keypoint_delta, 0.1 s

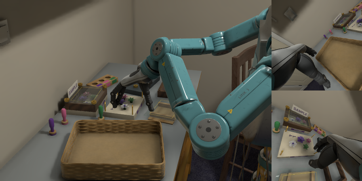R 40 618 1419, 0 100 0, -59 0 81, 40, tips 15 19 124, 24 74 125, 6 74 125. L -10 491 950, 0 100 0, 95 0 -32, 96, tips 15 12 123, 21 -106 124, 4 -106 125. Base. Camera 1547, 0 42 91, 100 1 0

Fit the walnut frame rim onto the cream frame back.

R500500501503501496498501503t500500500i500500500m500500500 L501500501499499500499499500 B496537465
